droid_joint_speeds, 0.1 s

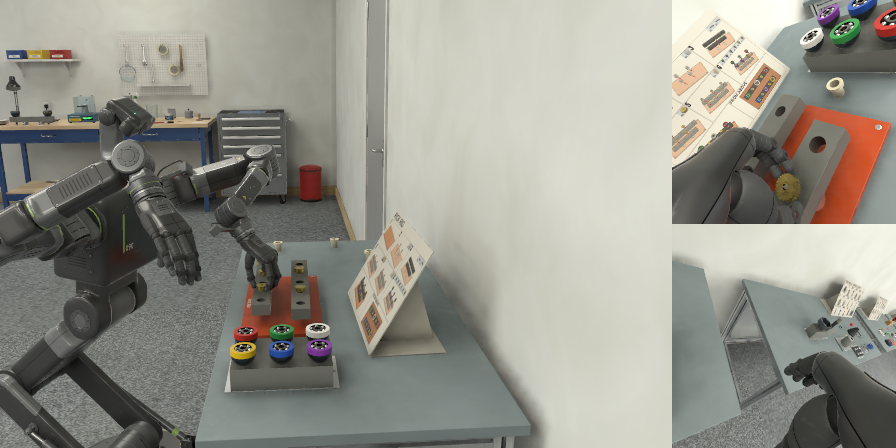R joints 135 71 -97 101 -103 95 -128, 474 -431 321, 0 0 -100, 88 -47 0, 96, tips 15 -12 123, 21 106 124, 4 106 125, -13 107 122, -28 104 102. L joints 115 37 -113 131 55 -69 94, 420 83 93, -1 -1 -100, -98 17 0, 33, tips 15 -23 124, 24 -70 125, 6 -71 125, -10 -40 63, -22 -40 57. Torso joints 226. Base. Camera 1073 -1406 706, -27 93 -26, 96 28 -1

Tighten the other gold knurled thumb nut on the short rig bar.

[-0.05, 0.02, -0.03, 0.03, -0.02, -0.05, 0.02, 0.00, 0.000, 0.000, 0.000, 0.000, 0.000, 0.000, 0.000, 0.000, 0.000, 0.000, 0.000, 0.000, 0.000, 0.000, 0.000, -0.19, -0.76, 0.21, -0.48, 0.75, -1.28, 1.81, 0.66, 0.000, 0.000, 0.000, 0.000, 0.000, 0.000, 0.000, 0.000, 0.000, 0.000, 0.000, 0.017, 0.000, 0.000, 0.000, 0.021, 0.000, 0.000, 0.00]
